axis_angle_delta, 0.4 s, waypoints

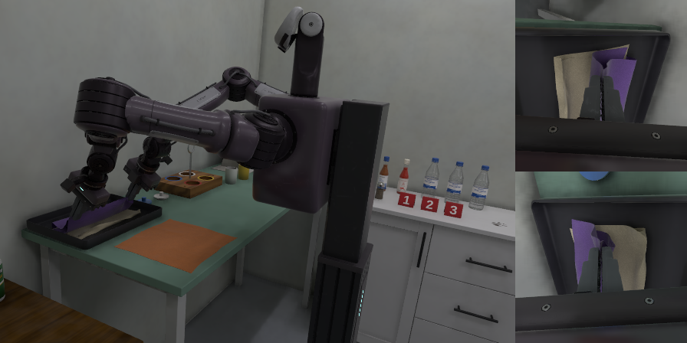R 597 38 67, 50 0 -87, -87 -1 -50, 2. L 595 252 67, 50 0 -87, 87 1 50, 2. Base. Camera -256 950 489, 39 -88 -25, -90 -43 8

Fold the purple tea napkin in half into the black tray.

right position: -2.0 -0.1 -1.9; rotation: -0.25 0.96 -0.14 0.4; gripper: 0.5
left position: -2.0 0.0 -1.9; gripper: 0.0
base: 0.0 0.0 0.0
